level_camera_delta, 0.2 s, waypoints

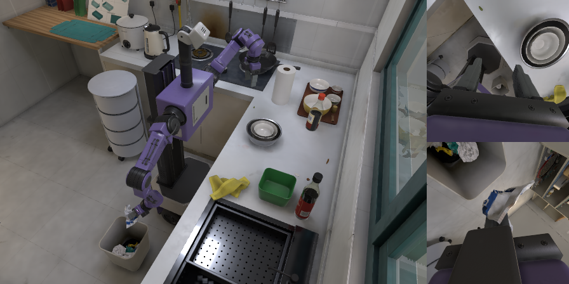R -442 1452 858, -71 70 -11, -41 -53 -75, 3. L 214 848 1330, 0 100 0, 35 -1 -94, 60. Base. Camera 1899, 1 70 71, 100 -2 0

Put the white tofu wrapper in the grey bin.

R453570492492476500503 L500500500500500500499
